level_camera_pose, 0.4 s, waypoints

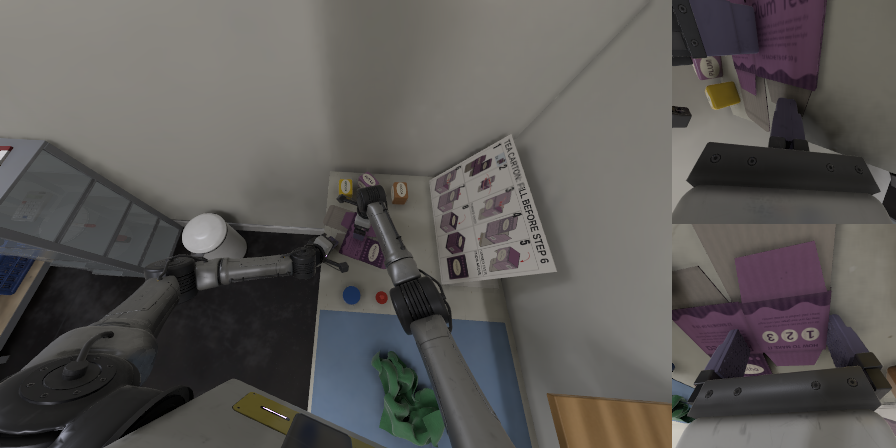R 100 762 331, -3 100 -8, 36 9 93, 94. L -13 764 266, 48 64 60, -41 77 -48, 0. Head 20 66. Camera 779, 0 92 40, 100 0 0
R525691333497600492536509593094 L497691317548564560459577452000 E500500

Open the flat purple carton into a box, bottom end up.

R525690332497600491536510593094 L497692317547564560458577452000
